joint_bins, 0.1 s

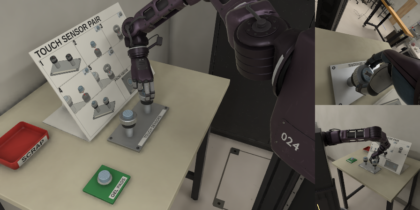R joints 70 120 -112 87 -38 70 51, 105 -507 82, 1 -1 -100, 34 94 0, 44, tips 13 11 104, 20 68 105, 5 68 105, -8 34 48, -18 34 44. Torso joints 672. Base. Camera 497 112 630, -44 -63 -63, -82 57 0

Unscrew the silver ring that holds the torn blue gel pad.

97 119 149 130 119 133 99 92 128 128 128 128 128 128 128 128 128 128 128 128 128 128 128 128 128 128 128
